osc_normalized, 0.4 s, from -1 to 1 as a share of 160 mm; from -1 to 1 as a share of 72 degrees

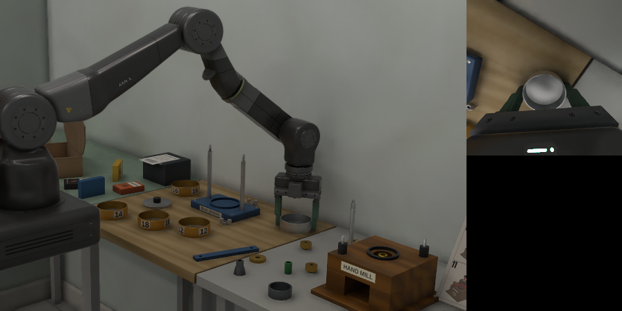R 686 -216 17, 0 0 -100, 53 -85 0, 80. Base. Camera -674 -1419 658, 66 70 -25, 73 -68 3

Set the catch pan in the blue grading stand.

[0.002, 0.002, 0.056, 0.000, 0.000, 0.000, -0.27, 0.000, 0.000, 0.000]
